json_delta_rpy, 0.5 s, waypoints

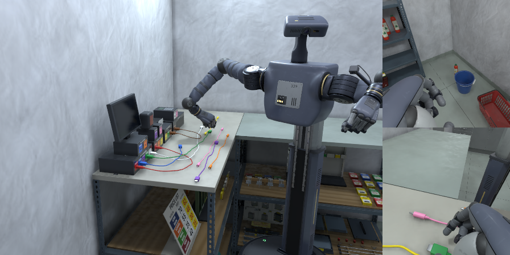R -3 -587 45, -45 -23 -86, -46 89 0, 18, tips 15 24 124, 15 71 125, 6 43 74, -10 40 66, -21 40 59. L 399 359 310, 17 -47 -86, -94 -34 0, 15, tips 17 -26 106, 17 -68 108, 7 -44 74, -10 -40 66, -21 -39 60. Base. Camera 1485 766 636, -67 -68 -29, -71 70 0

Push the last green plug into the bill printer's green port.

{"right": {"position": {"x": -0.4, "y": -0.6, "z": -30.2}, "rotation": {"roll": 0.0, "pitch": 0.0, "yaw": -0.2}, "thumb": {"thumb_x": 0.1, "thumb_y": -0.1, "thumb_z": 0.0}, "index": {"index_x": -0.1, "index_y": -0.2, "index_z": 0.0}, "middle": {"middle_x": 0.0, "middle_y": 0.1, "middle_z": -0.1}, "ring": {"ring_x": -0.1, "ring_y": 0.0, "ring_z": -0.1}, "little": {"little_x": 0.3, "little_y": 0.0, "little_z": -0.1}}, "left": {"position": {"x": 0.4, "y": 0.3, "z": -0.5}, "thumb": {"thumb_x": -0.1, "thumb_y": 0.1, "thumb_z": 0.0}, "index": {"index_x": -0.2, "index_y": 0.0, "index_z": -0.1}, "middle": {"middle_x": 0.0, "middle_y": 0.0, "middle_z": 0.1}, "ring": {"ring_x": 0.0, "ring_y": 0.4, "ring_z": -0.3}, "little": {"little_x": 0.2, "little_y": 0.0, "little_z": 0.1}}}
